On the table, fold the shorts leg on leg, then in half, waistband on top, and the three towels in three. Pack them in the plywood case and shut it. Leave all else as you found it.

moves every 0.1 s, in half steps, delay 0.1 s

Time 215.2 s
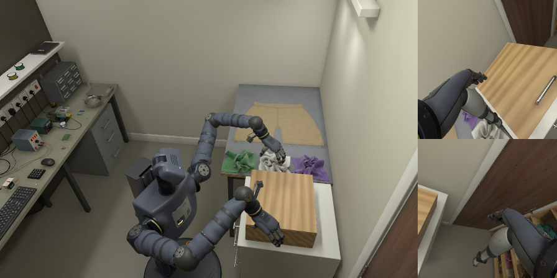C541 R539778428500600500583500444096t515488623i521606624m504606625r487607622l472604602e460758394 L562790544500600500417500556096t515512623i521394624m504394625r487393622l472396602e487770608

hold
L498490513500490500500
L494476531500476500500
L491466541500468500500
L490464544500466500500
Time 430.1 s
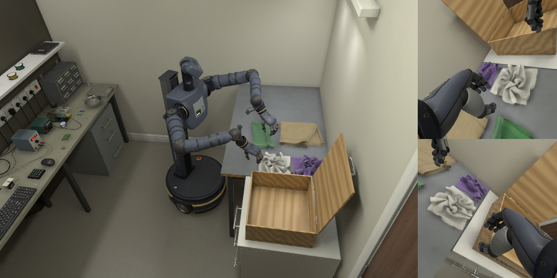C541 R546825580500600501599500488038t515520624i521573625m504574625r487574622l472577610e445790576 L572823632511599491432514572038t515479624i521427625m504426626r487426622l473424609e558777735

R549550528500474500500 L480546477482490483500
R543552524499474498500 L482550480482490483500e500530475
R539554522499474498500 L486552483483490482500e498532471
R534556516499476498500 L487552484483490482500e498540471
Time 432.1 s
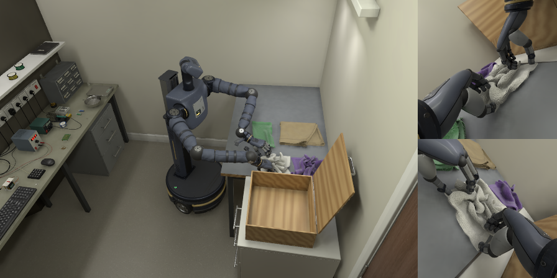C541 R563865588506600501595494532037t515520624i520572625m504573625r487574622l472577610e460811583 L568863622544584468432554550037t515478624i521427625m504426626r487426622l473424609e556805721

R493504499510500476500
R493502499511500474500m499501501
R491500500510500472500 Lt500504501
R491500500508500473500 L499502503
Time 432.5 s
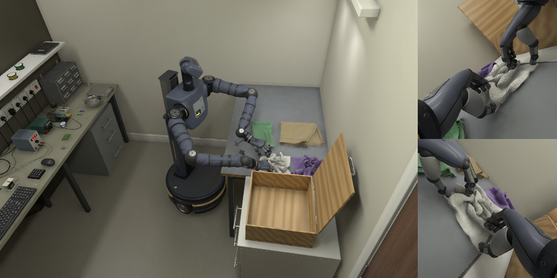C541 R563864588522597507592477531040t515520624i522576626m504575626r487574622l472577610e454816581 L568863622544584468432554550037t515479624i521427625m504426626r487426622l473424609e556805721

R489500501508500477500i499499500m500499500 L494504506501498502500t500504501
R483502502506502485500t501500501i499498500 L487504514503498505500t500505501
R476504506503504494500i499497500m501499499 L478504523505498509500
R473502508502506499500t503497501 L472502529507496510500t500507500
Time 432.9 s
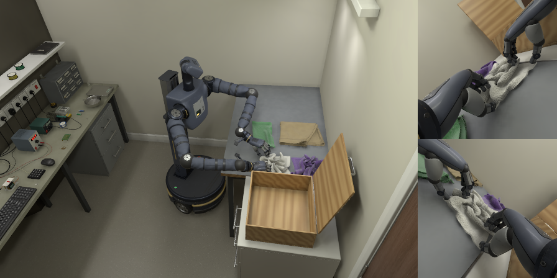C541 R561864588536593511588463529036t513524624i521575626m503574626r487574622l472577610e445821579 L566863624542585469431552550035t516477624i521426625m504426626r487426622l473424609e556805722

R471502509t503494501 L470502528507496510500t499508500e503492505
R470502507501504502500t503493501 L470502528507496510500t499509500e502492504
R472502506501506502500t502493501 L473502526507496510500e503490505
R476502506t502492501 L477504521507498508500t499508501
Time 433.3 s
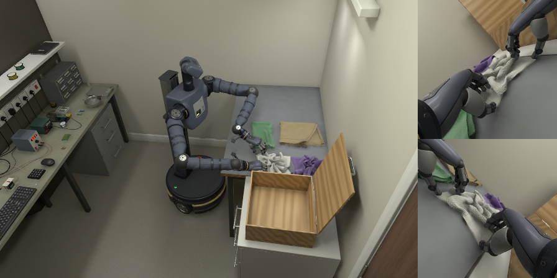C541 R555864589536593510589463526034t515524624i521573626m504573625r487574622l472577610e439820577 L560863630537590475426544550037t516479624i521427625m504426626r487426622l473424609e557804724

R481502503500502500500t502491500 L484504516505498504500
R489502501 L491504509t499508501
Rt501491500 L495504503501500502500
Rt500492501 L498502501
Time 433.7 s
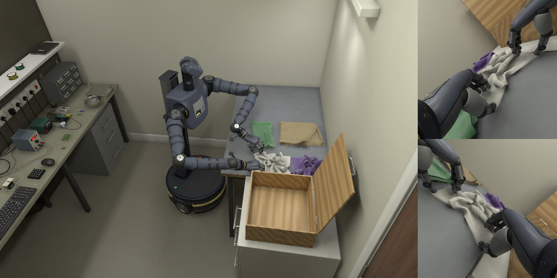C541 R552864590537593509589462524037t516521624i521573626m504574625r487574622l472577610e435818576 L557863633534591477424541550037t515479624i521427625m504426626r487426622l473424609e558803724

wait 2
Rt500492501 Lt499508501
hold
R498504501498500505500 L500504500503498505500
R499506503497498511500t499491501 L502506499507496510500t499508500
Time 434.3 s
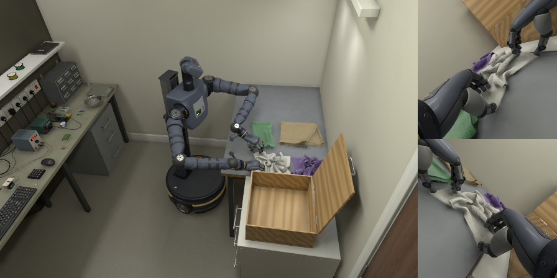C541 R552863590537593509589462524037t516521624i521573626m504574625r487574622l472577610e435818576 L557863633534591478424541550038t515480625i521427625m504426626r487426622l473424609e558803724

R501506502496496518500 L504508498510496515500t499509500
R503508501495494523500 L504508500511494521500
R504508503491492525500e538476502 L506508499513494525500
R504510503491492525500 L505508497516494525500
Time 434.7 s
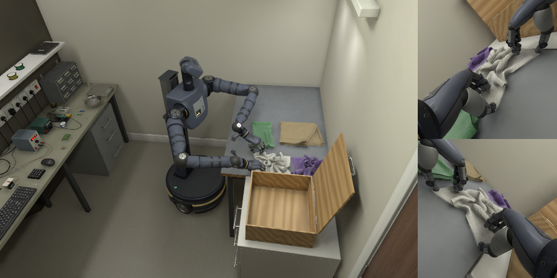C541 R552864590526596507592473528038t515520624i521573626m504574625r487574622l472577610e439816576 L557864633525596485418529549038t515479624i521427625m504426626r487426622l473424609e557803724

R503510501492494527500 L505510497516494525500e496494489
R501510502494494526500t500492501 L505510497515494524500e496492489
R500508500494494522500 L504508498511494519500
R500506500494496515500 L502506499508496514500
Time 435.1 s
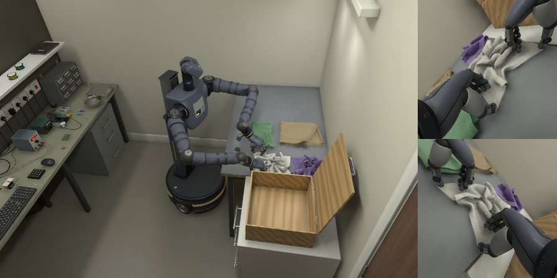C541 R553865591507600503594492534039t515519624i521573626m504574625r487574622l472577610e449811578 L558865633507600496412508547039t515480624i521427625m504426626r487426622l473424609e557801722

R500506500498498508500 L500506500505498509500
Rt500495500 Lt500504500m500501499r500502500l500502500
Ri500500499 Lt501493499i500503499m500503499r500506500l500506500
Rt500499500r500501500 Lt502484498i500507499m500505499
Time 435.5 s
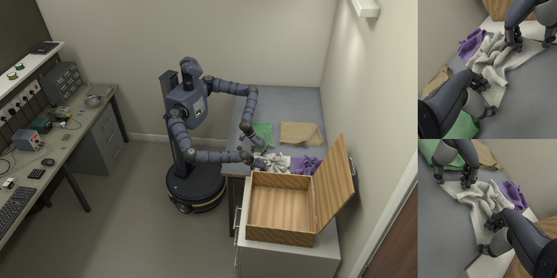C541 R553866591500600500593499536044t515515625i521574626m504574625r487573622l472577610e452810579 L558866633500600500411500546045t514486624i521426625m504426625r487427622l473425609e557801722

R497504499t500502500i500495500m500497500r500497500l500498500 Lt502475495i500511498m500507498
Rt500506499i500496500m500495500r500495500l500496500 Lt503468490i499516496m500511497l500502500
Rt500507499i500495500 Lt503470488i499517495m500512497r500503500l500503500
Rt500507500i500494500m500495500r500495500l500496500 Lt502480491i499514496m500511498r500505500l500505500
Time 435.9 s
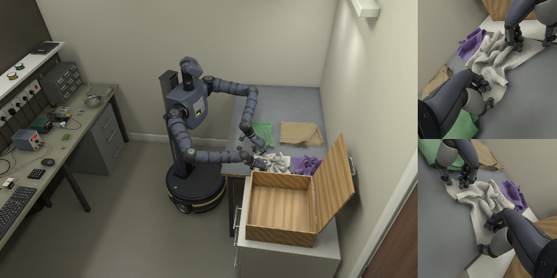C541 R552866591500600500593499536039t515517625i521572626m504571625r488569622l472574610e452810579 L558866633500600500411500546004t517456618i521440622m504434623r487432622l473430609e557801722

Rt500505500m500495500r500495500l500496500 Lt502486494i500513496m500509499r500506500l500506500
Rt500505500i500493500m500495500r500495500l500495500 Lt502487494i500515495m500507499r500506500l500506500
Rt500506500i500492500m500495500r500495500l500495500 Lt502485493i500516494m500508498r500505500l500505500
Rt500506500i500491499m500494500r500495500l500494500 Lt502484492i499517494m501508498r500505500l500505500
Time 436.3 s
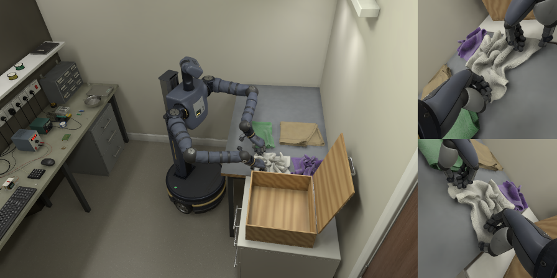C541 R553866591501600500593499536031t515522625i521569626m504567626r488564622l472569610e452810579 L558866633500600500411500546000t517452617i521440623m504440623r487438622l473436609e557801722

Rt500506500i500496499m500494500r500495500l500494500 Lt502484492i499518494m501508498r500504500
Rt500506500m500494500r500495500l500494500 Lt502483491i499519493m501509497r500504500l500503500
Rt500506499m500494499r500495500l500494500 Lt502482491i498519493l500503500
Rt500506499m500498499r500495500l500494500 Lt502482490i497519492m500510496r500503500l500503500
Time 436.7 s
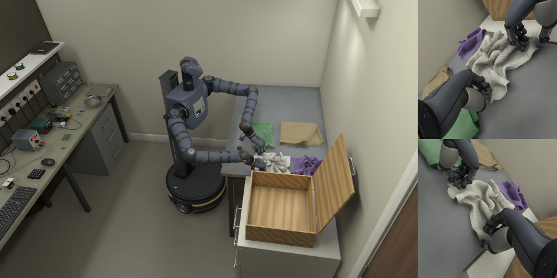C541 R553866591501600501593499536020t515529625i521565626m504563626r488558622l472562610e452810579 L559866633500600500411500546000t518451618i522442624m504442624r487444622l473442609e557801722

Rt500506500r500495500l500494500 Lt502482490i498519492m500511496l500503500
Rr500495500l500494500 Lt503482490r500502500
Rt500504500r500495500l500494499 Lt503481490i500520492r500502500l500502500
Rt500506500r500495500l500495499 Lt502480489i497519492m501511496r500502500l500502500
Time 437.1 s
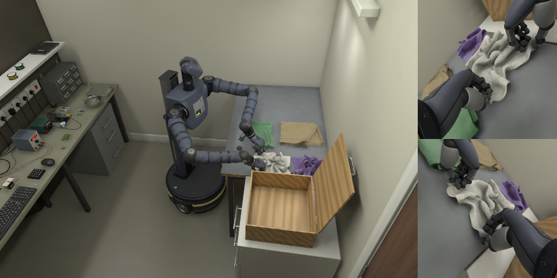C541 R553866591501600500593499536013t515535625i521565626m504562626r487551622l472553610e452810579 L558866633500600500411500546000t518450618i524444625m504444624r487447622l473445610e557801722

Rt500506500 Lt502479488i495518492m501511496r500502500l500502500
Rt500506500 Lr500502500l500502500
Rt500508499 L498504501i494516493m501512495r500502500
Rt500508499 Ll500501500
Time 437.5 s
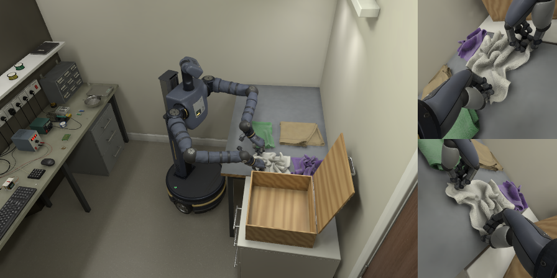C541 R552866591501600501593499536009t515540625i521566626m504562626r487547622l472549609e452810579 L558866633500600500411500546000t516447618i525448624m503445625r487450622l473448610e557801722

Rt500507498i500496499m500498499r500509500l500504501 Lt503481488l500501500
Rt502516493i499489497m500494498l500509500 Lt504480488i495517492r500501500l500502500
Rt504529485i499482494m500490496l500508500 Lm502512495
R499504498t505536478i499478492m500488495
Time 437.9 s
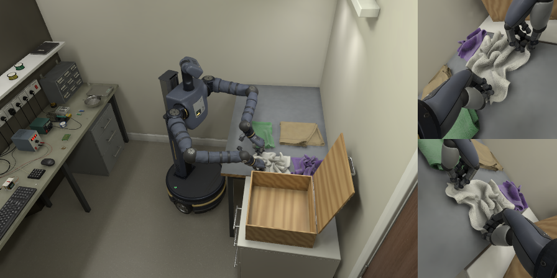C541 R552866591501600501593499536002t515545624i521563625m504562625r487554622l473555609e452810579 L558866633500600500411500546000t515448618i523448625m503446625r487451622l473449610e557801722

Ri499480492 Lt504479488i497519491r500501499
hold
Lt504479487m502512494r500501500
Lt504478487i498521490m502513494l500501500
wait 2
Lt504478486
